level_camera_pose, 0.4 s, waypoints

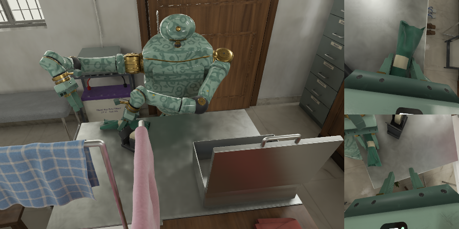R -428 570 853, 35 91 -23, 3 -26 -97, 40. L -287 753 947, -57 82 -2, -3 0 100, 43. Base. Camera 769, -2 59 81, 100 3 0
R393642463535591477503474403040 L428688487443582498497500600043 B500500500

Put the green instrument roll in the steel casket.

R393642463536591477503474403040 L428688487443582498497501600034
